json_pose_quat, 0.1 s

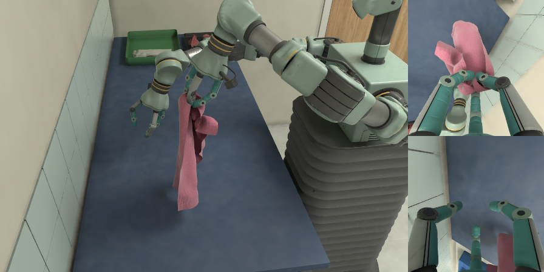R 735 -83 148, 40 10 -91, -87 35 -34, 58, tips 0 -37 147, 32 18 147, -32 18 146. L 592 142 385, 44 0 -90, 50 83 25, 4, tips 0 7 147, 10 -5 147, -10 -7 147. Base. Camera 660 934 874, -10 -79 -61, -99 13 0
{"right": {"position": [0.735, -0.083, 0.148], "rotation": [0.198, -0.564, 0.798, -0.076], "gripper": 0.058, "thumb": [0.000, -0.037, 0.147], "index": [0.032, 0.018, 0.147], "middle": [-0.032, 0.018, 0.146]}, "left": {"position": [0.592, 0.142, 0.385], "rotation": [0.216, 0.283, 0.932, 0.066], "gripper": 0.004, "thumb": [0.000, 0.007, 0.147], "index": [0.010, -0.005, 0.147], "middle": [-0.010, -0.007, 0.147]}, "base": [0.000, 0.000, 0.000]}

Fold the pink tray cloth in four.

{"right": {"index": [0.032, 0.019, 0.147]}, "left": {"position": [0.599, 0.132, 0.406], "rotation": [0.235, 0.286, 0.926, 0.073], "gripper": 0.018, "thumb": [0.000, -0.014, 0.134], "index": [-0.015, 0.009, 0.129], "middle": [0.016, 0.009, 0.128]}}
